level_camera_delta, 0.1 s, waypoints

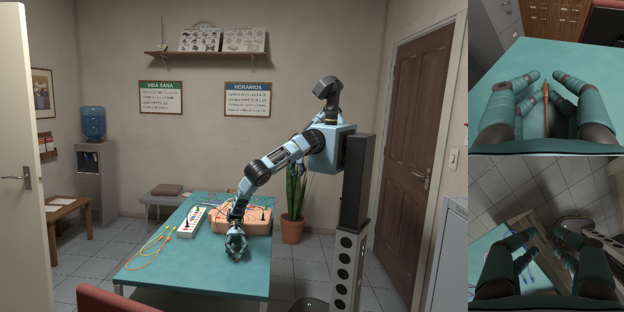R 441 502 1978, 8 99 7, 79 -2 -62, 24, tips 18 -20 131, 19 20 131, -19 20 131, -19 -20 131. L 28 663 1189, 5 42 -91, -100 0 -6, 17, tips 19 17 132, 19 -16 132, -19 -11 131, -19 11 131. Base. Camera 693, 0 19 98, 100 -2 0

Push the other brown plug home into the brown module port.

R500500500500500500499i500500500m500500500r500500500 L494446509506498511499t500500500i500501500m500514494r500487494 B500500500
